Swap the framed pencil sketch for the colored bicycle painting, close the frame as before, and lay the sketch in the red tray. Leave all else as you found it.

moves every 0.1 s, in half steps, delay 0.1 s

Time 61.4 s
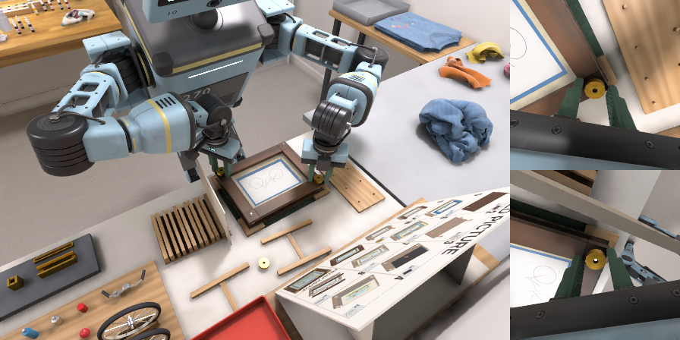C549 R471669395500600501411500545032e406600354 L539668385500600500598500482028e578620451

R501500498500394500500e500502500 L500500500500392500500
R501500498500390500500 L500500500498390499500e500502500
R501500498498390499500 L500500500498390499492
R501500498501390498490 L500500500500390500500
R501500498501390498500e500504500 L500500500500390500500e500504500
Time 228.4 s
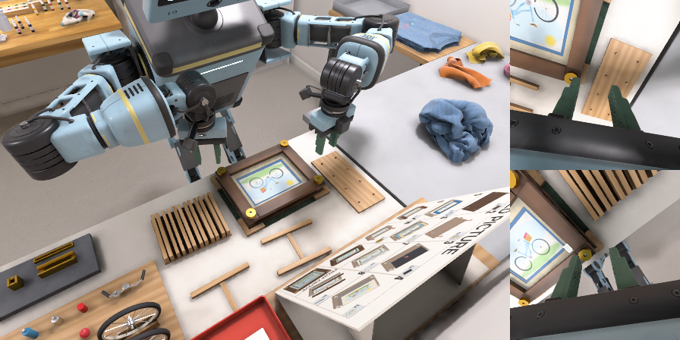C549 R462649385500600500400500494040e388602354 L545647403500600499581500558040e587602469

R448466441 L530466593e528488589
R446466442 L530468593e521492588
R446466442 L531468591
R460476457 L522474570
R481488480 L511490534
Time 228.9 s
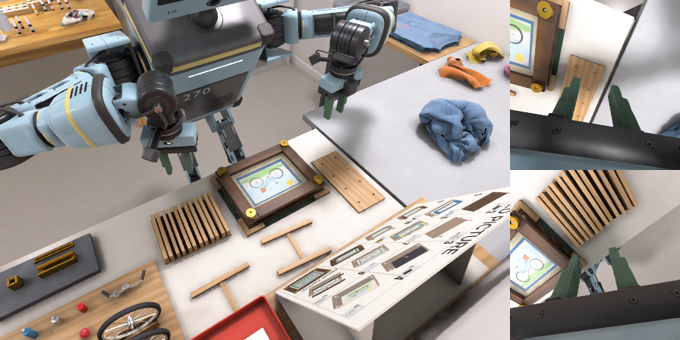C549 R449641371500600500400500493040e373600359 L552639425501600499581500558040e592599490

hold
hold
L500500500
hold
hold
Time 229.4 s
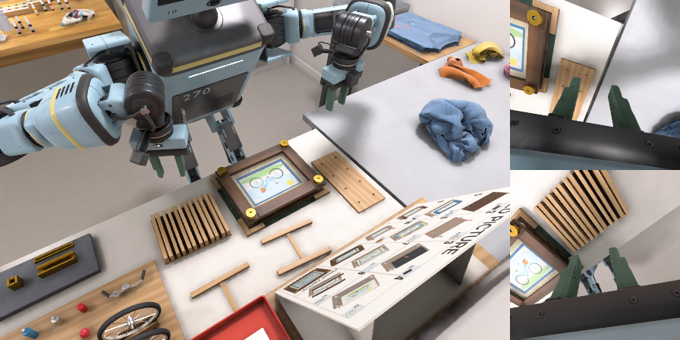C549 R446639368500600500400500493040e371600360 L554637430500600500581500558040e593600494

hold
hold
hold
hold
hold
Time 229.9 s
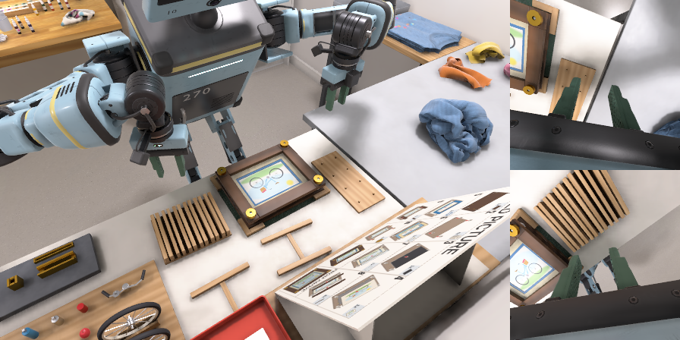C549 R446639368500600500400500493040e371600360 L554637430500600500581500558040e593600494

hold
hold
hold
hold
hold
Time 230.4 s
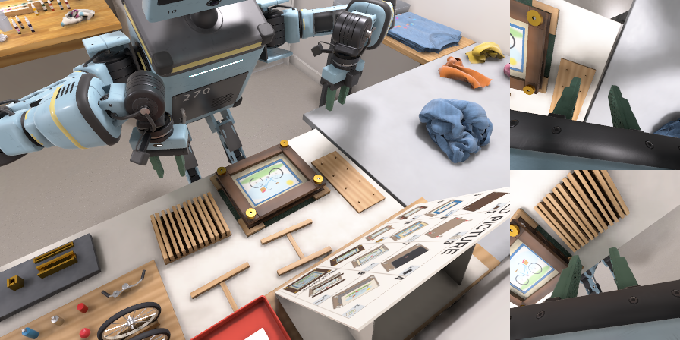C549 R446639368500600500400500493040e371600360 L554637430500600500581500558040e593600494

done
